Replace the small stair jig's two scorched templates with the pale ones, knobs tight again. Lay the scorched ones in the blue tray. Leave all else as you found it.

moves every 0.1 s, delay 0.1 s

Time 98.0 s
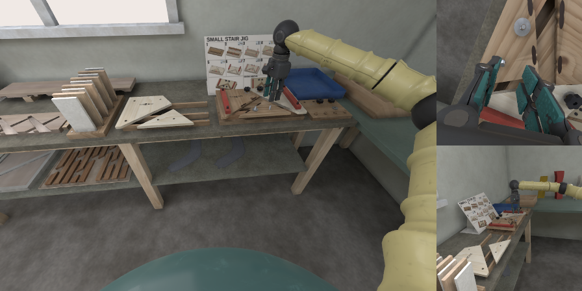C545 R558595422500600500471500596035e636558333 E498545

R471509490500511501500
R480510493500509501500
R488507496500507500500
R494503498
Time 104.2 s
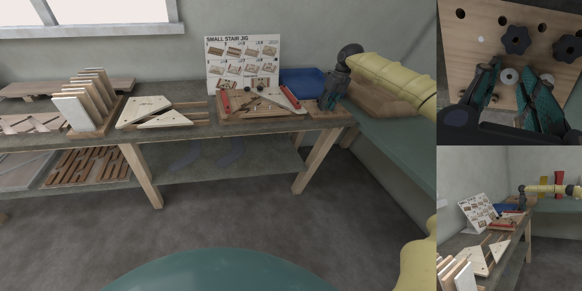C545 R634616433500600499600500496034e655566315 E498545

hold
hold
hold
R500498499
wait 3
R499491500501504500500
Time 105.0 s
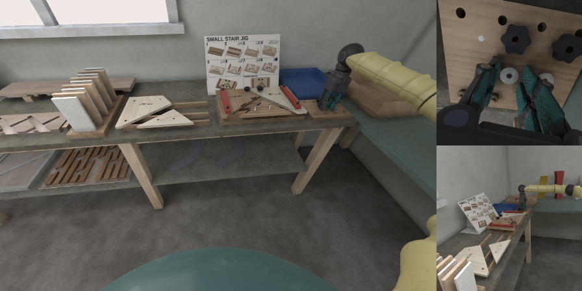C545 R634615433500600499600500496034e655566315 E498545

R499483500501509500500
R498477500500513500500
R497476500500516500500
R496478501500518500500
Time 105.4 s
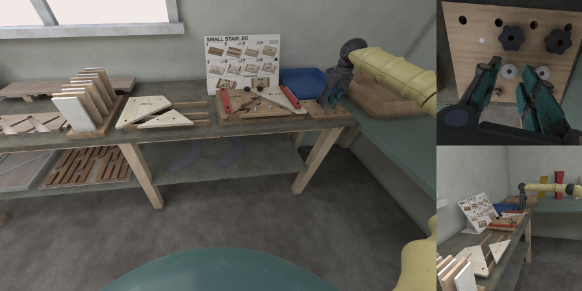C545 R634609433500600500599500485034e655563315 E498545

R494480501500519500500
R491482503500519500500
R488484503500518500500e494496507
R483485504500518499500e492498509
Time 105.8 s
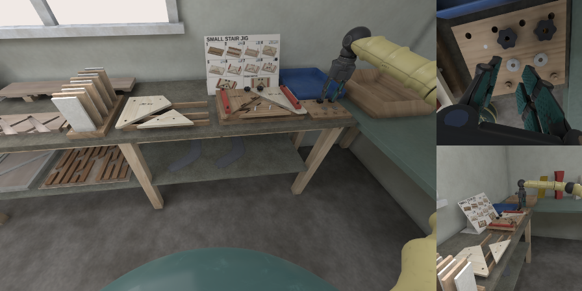C545 R632601434500600500591500458034e653560316 E498545

R476487506500518499505e490495509
R466490509500518500500
R459493511500519500500
R455497512500519500500
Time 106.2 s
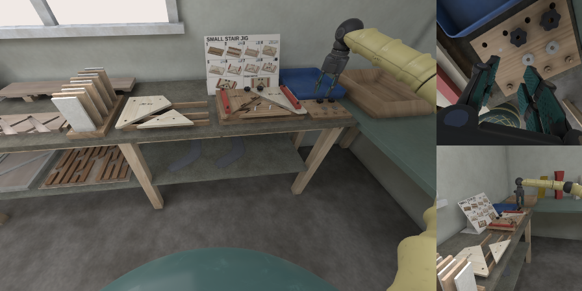C545 R622595437500600500576500435039e649558321 E498545

R454499512500518500500
R453500512500518500500
R452500512501518500500
R452499513501518500500e476500519
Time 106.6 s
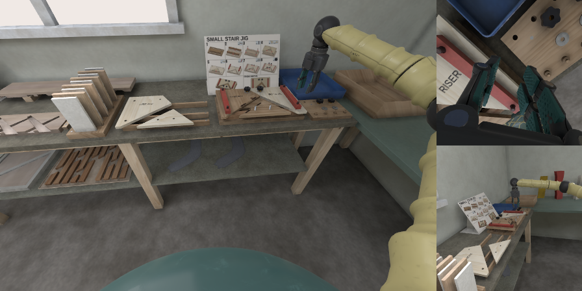C545 R602595442500600499555499416039e640556329 E498545

R453499513500518500504
R453500513500518500500
R453499512501518500500
R453499511501518500500
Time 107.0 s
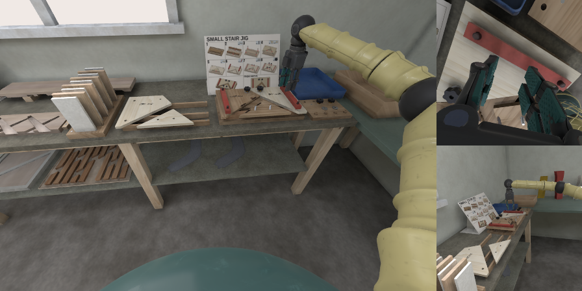C545 R582595448500600499530499405043e628555338 E498545

R453499512500518500500
R453500513500518500500
R453499512501518500500e466502518
R456500511501519500500e468502515
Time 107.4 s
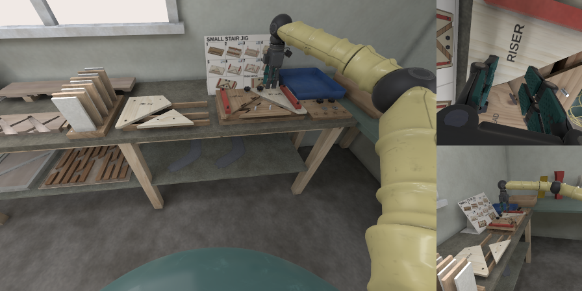C545 R562595454500600499502499400043e614553347 E498545

R461501510501519500500
R467503509501518500500
R473504506500517500500
R482504504500514500500
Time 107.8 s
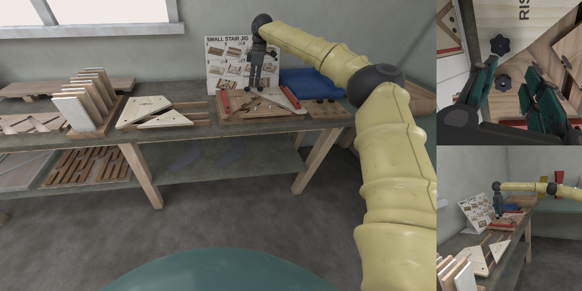C545 R545595459500600500474500403043e601553353 E498545

R488503503501510500500
R494501502501506500500
hold
hold
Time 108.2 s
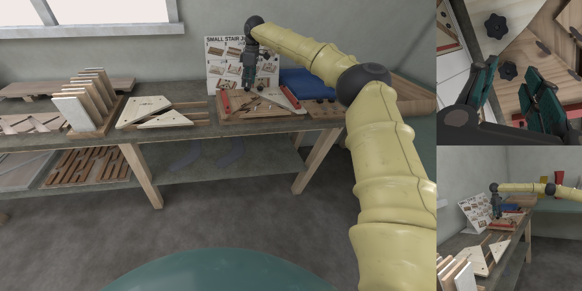C545 R539597460500600500459500409043e596553355 E498545

hold
hold
R500503500
R500507500
R500510500
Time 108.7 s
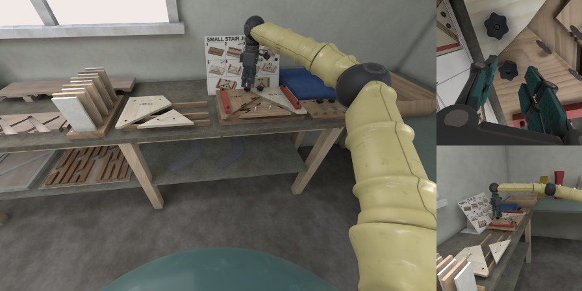C545 R539597460500600500459500409043e596554355 E498545

R500511501
R500510500
R500509500
R500507500
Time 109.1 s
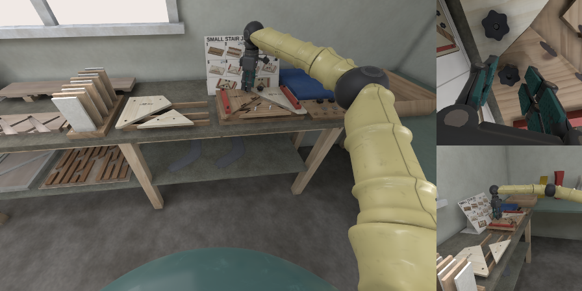C545 R539602460500600500459500409043e596556355 E498545

R500505500
hold
hold
R499500499500500500477
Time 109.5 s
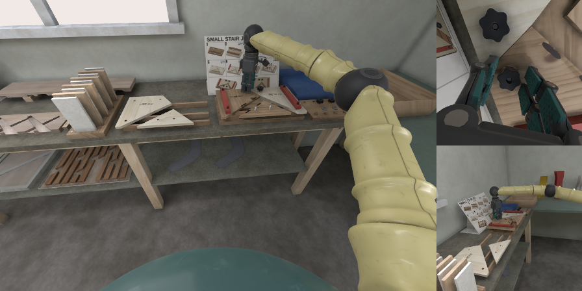C545 R539604460500600500459500409043e597557355 E498545

hold
hold
R500499500
R500499500500496500500
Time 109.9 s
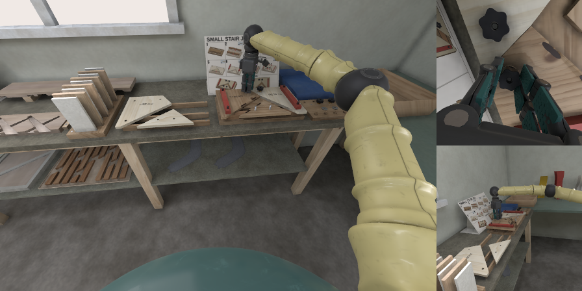C545 R539605460500600500459500409028e597557355 E498545

R500499500500478500500
R500499500499459500490
R500499500499450500500
R500499500499449500500e499505501
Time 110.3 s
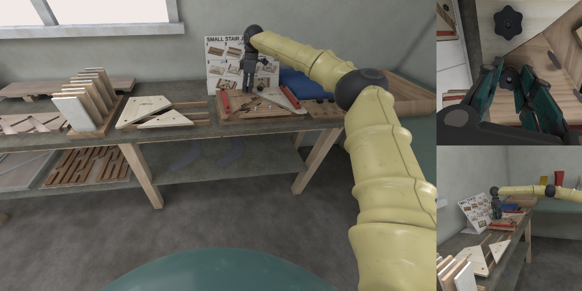C545 R539605460500600500489500401028e597557355 E498545

R500499500499449500500
R500499500499449500500
R500499500499449500500
R500499500499449500500
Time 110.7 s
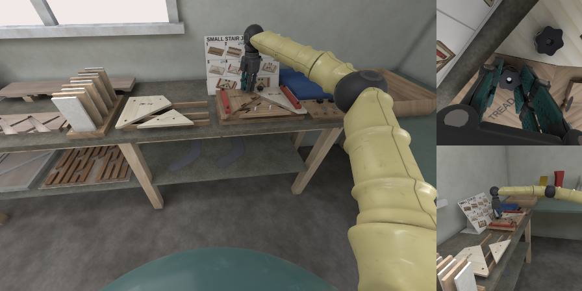C545 R539604460500600500561500421028e597558355 E498545

R500499500499449499500
R500499500499448499500
R500499500499448499500e498503500
R500499500500449499500
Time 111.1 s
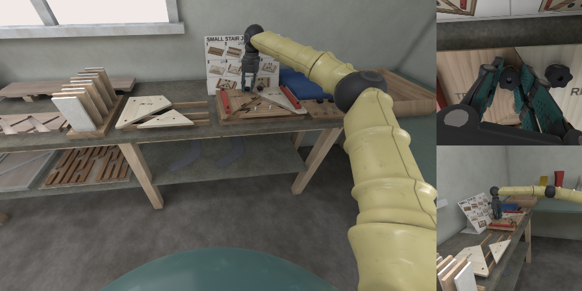C545 R539604460499600500599501487028e597558355 E498545

R500499500500449499500
R500499500500449499500
R499499500500449499500
R499499500500449499500e498504502
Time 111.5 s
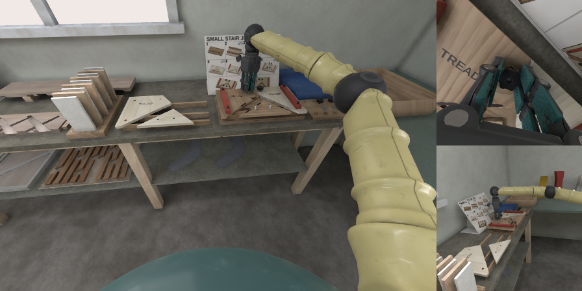C545 R539604460499600500581501559028e597559355 E498545

R499499500500448499500
R500499500500448499500
R500499499500449499500
R500499499500449499500
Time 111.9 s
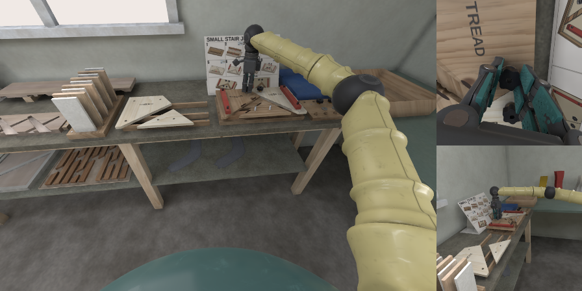C545 R539604460499600500516500599028e597561355 E498545

R499499500500449499500
R499499500500449499500
R499499500500448499500
R500499499500448499500e499505502
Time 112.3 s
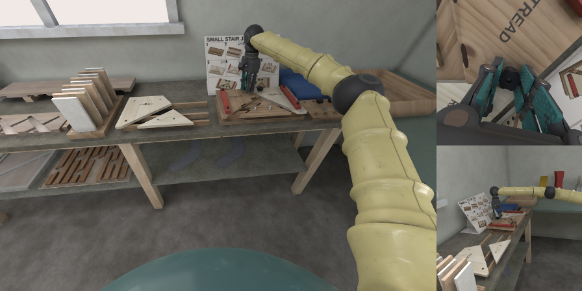C545 R539604460499600500443500582028e597561355 E498545

R500499499500449499500
R500499500500449499500
R499499500500449499516
R499499500500464499500
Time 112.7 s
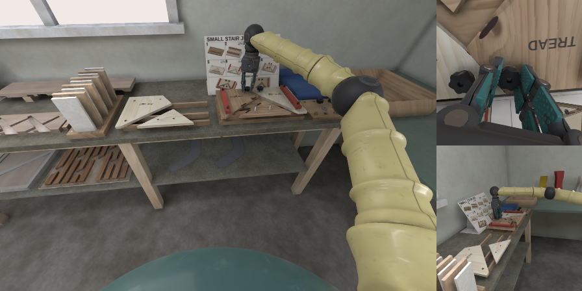C545 R539604460499600500402499519028e597562356 E498545

R499499500500484499500
hold
hold
R500500499500500500500
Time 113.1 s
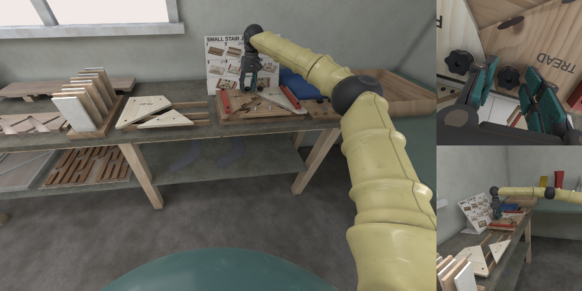C545 R539604461500600500401500486044e597561356 E498545

hold
R500500500500506500500
R500499500500525500500
R500499500500543500500
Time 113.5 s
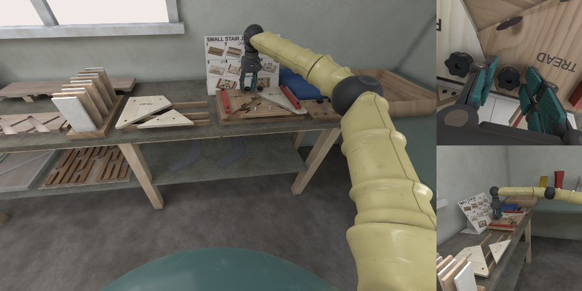C545 R539604460500600500400500494044e597561356 E498545

R500499500500550500500
R499500500500550500500
R499500500501550500500
R500500499501550500500e502502500
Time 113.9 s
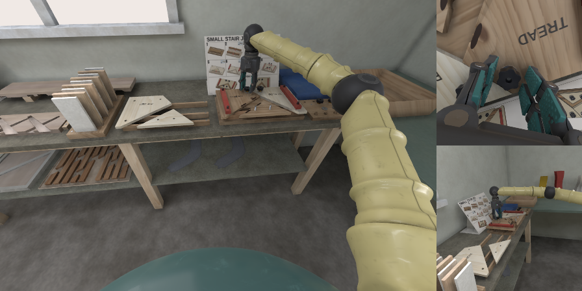C545 R539604461500600500422500562044e596560356 E498545

R500500499500550500500
R500500500500550500500
R499499500500550500500
R500499499501550500500
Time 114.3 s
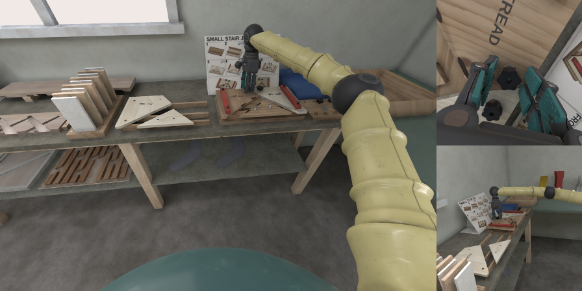C545 R539604460500600500486500599044e597560355 E498545

R500500500501550500500
R500500500500550500500
R499499500500550500500e499502500
R500499500501550500500
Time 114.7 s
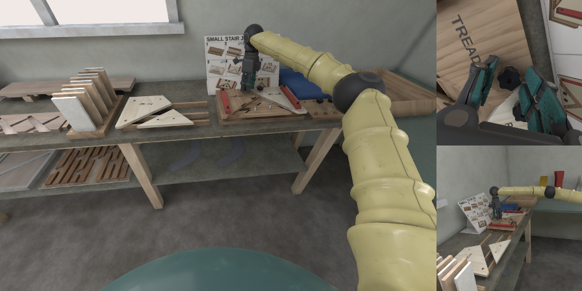C545 R539604460500600500558500582044e597559355 E498545

R500500500501550500500
R500499500500550500500
R499499499500550500500
R500500499500550500500
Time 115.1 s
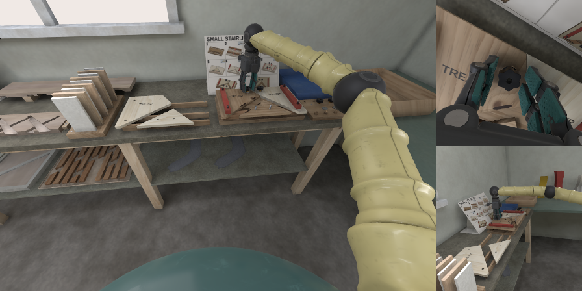C545 R539604461500600500598500520044e597559355 E498545

R500500500500550500500
R500499500501550500500e501499500
R499499500501551500500
R500499499500551500500
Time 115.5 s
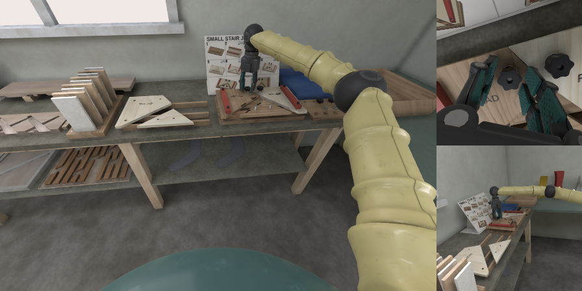C545 R539604460500600500585500447044e597558355 E498545

R499499500500550500500
R499500500500550500500
R500500500500550500500e500501500
R500500500500550500500
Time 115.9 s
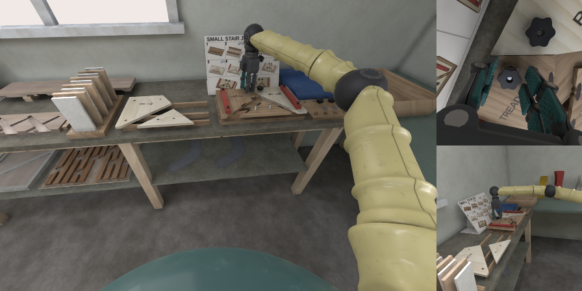C545 R539604460500600500525500403044e597557355 E498545

R500500500500550500500
R500499499501550499476
R500499499501537499500
R500500500500517500500
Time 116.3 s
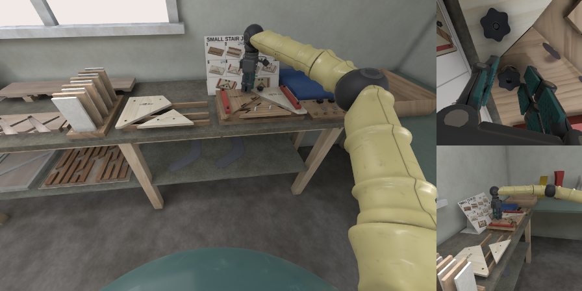C545 R539604460500600500454500411032e597557355 E498545

R500500500499491500500
R500500500500466500500
R500500500500452500500e501506501
R500500500499449500500
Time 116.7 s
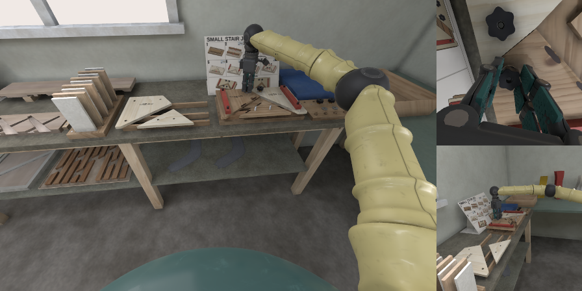C545 R539604460500600500477500403028e597556355 E498545

R499500500499449500500
R499500500499448500500
R500500500499448500500
R500500500499449500500
